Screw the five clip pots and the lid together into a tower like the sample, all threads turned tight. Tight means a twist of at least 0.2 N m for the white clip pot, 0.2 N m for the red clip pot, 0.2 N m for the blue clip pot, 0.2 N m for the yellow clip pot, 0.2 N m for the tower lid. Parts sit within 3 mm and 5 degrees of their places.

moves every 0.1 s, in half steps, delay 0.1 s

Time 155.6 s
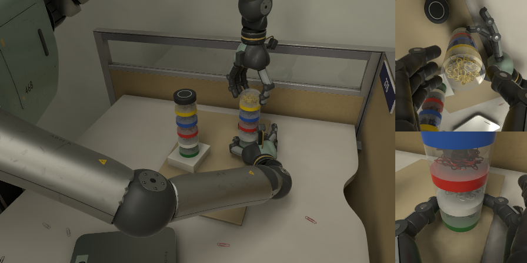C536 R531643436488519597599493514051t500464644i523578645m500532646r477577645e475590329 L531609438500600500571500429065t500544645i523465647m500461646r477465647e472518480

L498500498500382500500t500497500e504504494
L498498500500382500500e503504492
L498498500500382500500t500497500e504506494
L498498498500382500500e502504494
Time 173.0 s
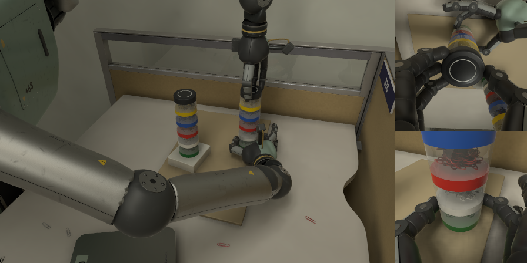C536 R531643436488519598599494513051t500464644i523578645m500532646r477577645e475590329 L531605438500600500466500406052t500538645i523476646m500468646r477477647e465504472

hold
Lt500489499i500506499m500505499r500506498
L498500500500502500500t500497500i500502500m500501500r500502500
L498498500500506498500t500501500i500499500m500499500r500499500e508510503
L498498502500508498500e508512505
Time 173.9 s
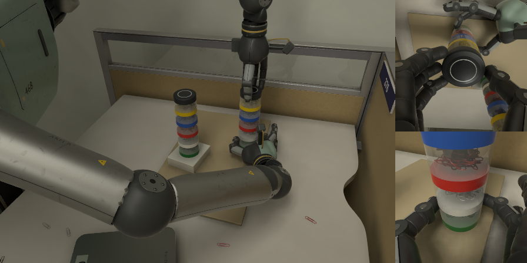C536 R531643436488519597599493513051t500464644i523578645m500532647r477577645e475590329 L531604438500600500476500403056t500540645i523474647m500466647r477475647e468508476

L496498500500382500500t500506500i500489500m500496500r500489500
L496498498500384500500t500504500i500490500m500498500r500489500
L498498498500382500500t500500499e510520499
L498500498498384502500t500498500e506510494
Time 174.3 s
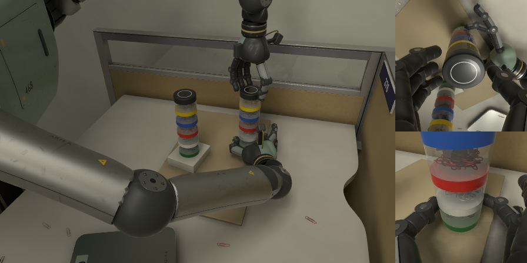C536 R531643436488519597599493514051t500464644i523578645m500532646r477577645e475590329 L531605438500600500558500419066t500545645i523465647m500462647r477465647e470515480

L498498498498384500500t500496500e503502492
L496498500500382500500e504504494
L496498500500382500500t500496500e503500492
L498500500500384500500e503504492
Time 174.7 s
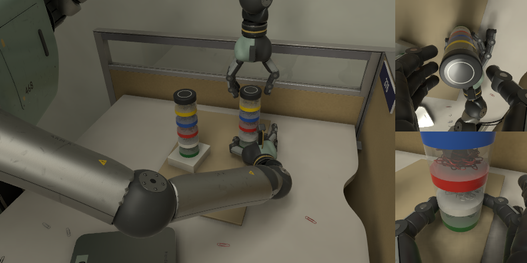C536 R531643436488519597599493514051t500464644i523578645m500532646r477577645e475590329 L531604437500600500600500492064t500543645i523462647m500462647r477462647e471516480

L498498498500382500500e503504492
L498498498500382500500e503502492
L498498500500382500500e504504494
L498498500498384500500e504504494
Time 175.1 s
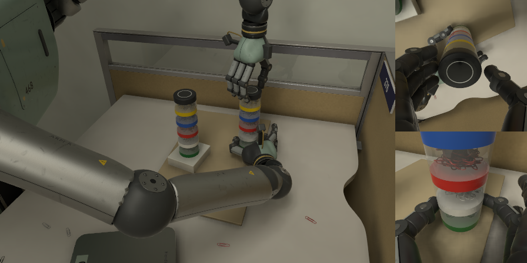C536 R531643436488519597599494514051t500464644i523578645m500532646r477577645e475590329 L531605437500600500570500572061t500541645i523462647m500462647r477462647e471515479

L498500500498384500500e504504494
L498498500500382500500e504504494
L496498500500384500500e503502492
L496498498500382500500e504506494
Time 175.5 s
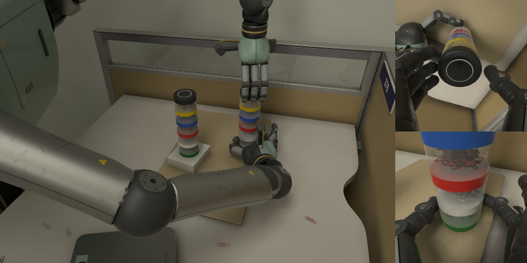C536 R531643436488519597599493514051t500464644i523578645m500532646r477577645e475590329 L532605437500600500490500599061t500541645i523462647m500462647r477462647e471516479

L498498498500382500500e504506494
L498500500498384500500e504502494
L498498500498394500500
L496498500500438500500e504508496
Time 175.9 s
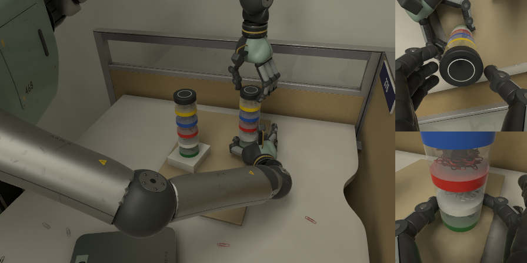C536 R531643436488519597599493514051t500464644i523578645m500532646r477577645e475590329 L531605437500600500417500555061t500541645i523462647m500462647r477462647e471516479

L496500500500480500500
L498498500
hold
Lt500498500i500502500m500502500r500502500
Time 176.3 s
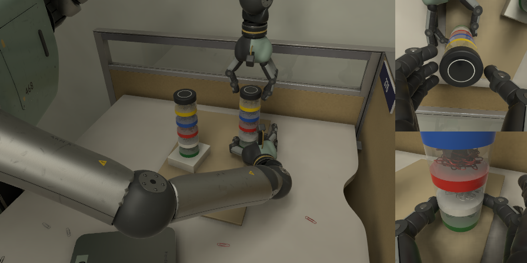C536 R531643436488519597599493514051t500464644i523578645m500532646r477577645e475590329 L531605437500600500405500530061t500541645i523462647m500462647r477462647e471516479

L498498500500504500500t500495500i500505500m500505500r500505500
L498498500500506500500e501494490
L496498500500506500500t500495500i500505500m500505500r500505500e499492490
L496498498500506500500t500501500i500505500m500501500r500506500
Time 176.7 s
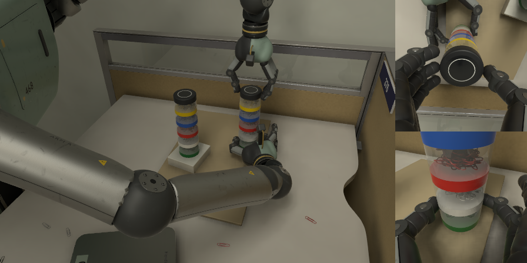C536 R531643436488519597599494514051t500464644i523578645m500532646r477577645e475590329 L532605437500600500405500532056t500538645i523465647m500464647r477465647e471515479

L498500500500508500500t500501500i500505500r500506500
L498500500500508500500i500505500r500506500
L498498500500506500500i500505500r500506500
L496498500500508498500i500506500r500506500
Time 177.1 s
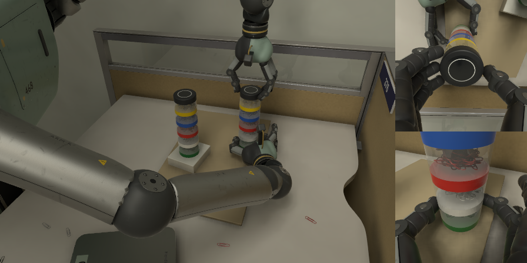C536 R531643436488519597599493514051t500464644i523578645m500532646r477577645e475590329 L532605437500600500407500537056t500538645i523470647m500465647r477471647e470515478

L496498500500508498500i500506500r500506500
L498498500500518500500i500501500r500503500
Rt500529492m500454478 L498500500500556500500t500493499i500502499m500503500r500503499
L498500498500596500500t500487498i500504498m500506499r500504498
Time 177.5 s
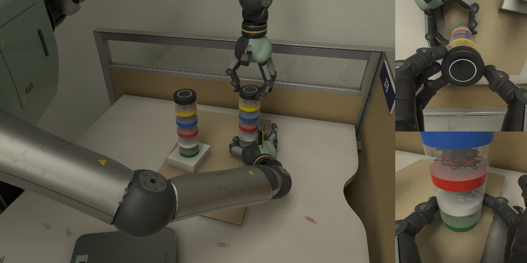C536 R531643436488519597599493513051t500464644i523578645m500532646r477577645e475590329 L531604437500600500411500545056t500539645i523474647m500465647r477476647e470514478

L496498498502612500500t500483497i500508498m500508499r500506498e490476479
L496498500502614498500t500485497
L496498500500618500500t500485497i500509498m500508499r500508498
L496498500500616500500e499496490
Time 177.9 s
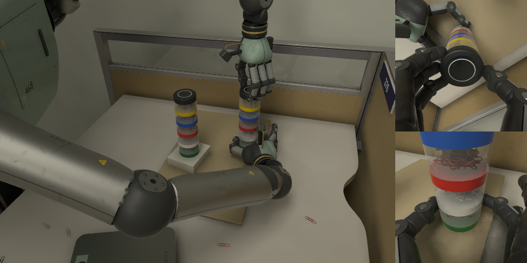C536 R531643436488519598599493513051t500464644i523578645m500532646r477577645e475590329 L531605437500600500467500595052t500536645i523473647m500466647r477476647e468509476

L496498500500618500500e504506498
L496500502500616500500e504504498
L496500500500614500500e501500492
L496498500502616498500e502502494
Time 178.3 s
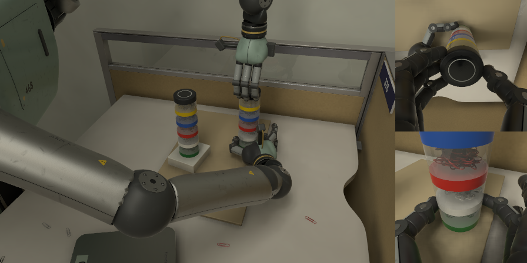C536 R531643436488519598599493513051t500463644i523578645m500532646r477577645e475590329 L531605437500600500551501586052t500536645i523473647m500466647r477476647e467508475

L496500502502616498500e504504496
L498500502500616500500e502500494
L498498502500616500500e503502492
L498500502500616500500e504506496
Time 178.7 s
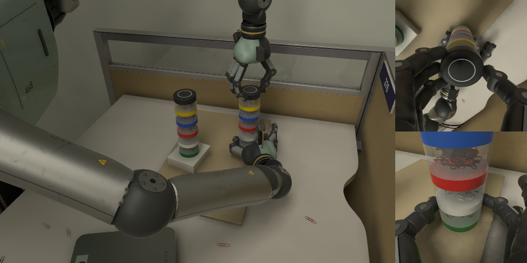C536 R531643436488519598599493513051t500463644i523578645m500532646r477577645e475590329 L531605437500600500596500527052t500536645i523473647m500466647r477476647e467507475

L498500502500612498500e506506496
L498500502502610498500e502502494
L498500502502612498500e504504494
L500500502500612500500e504504494
